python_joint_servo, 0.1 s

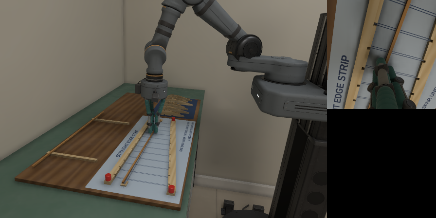R joints 8 -30 44 116 -5 23 46, 530 104 827, 0 1 -100, -51 -86 -1, 10. Torso joints 770. Base. Camera 331 940 1224, 18 -92 -34, -98 -20 4
arm.servo_j([0.146, -0.524, 0.770, 2.025, -0.085, 0.394, 0.797])
arm.gripper.move(0.010)
torso.move(0.770)
base.move(0.000, 0.000, 0.000)

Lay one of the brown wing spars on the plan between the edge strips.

arm.servo_j([0.139, -0.516, 0.785, 2.017, -0.113, 0.396, 0.821])
arm.gripper.move(0.007)
